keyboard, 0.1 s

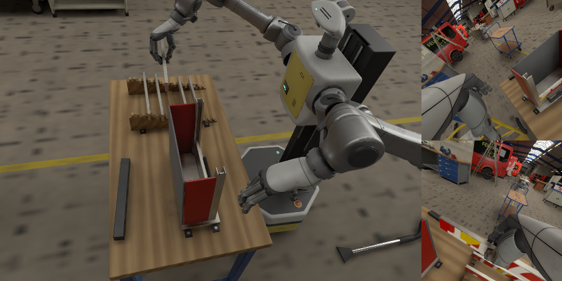R -123 626 929, 6 97 -25, -97 -1 -26, 7, tips 17 39 134, 25 63 135, 6 62 136, -11 60 132. L 188 566 322, 0 100 0, 99 0 16, 104, tips 9 10 133, 25 -112 135, 6 -113 135, -11 -113 131. Base. Camera 970, 7 76 65, 100 -9 0

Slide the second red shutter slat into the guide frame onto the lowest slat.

R> d15 r12 s13 x7
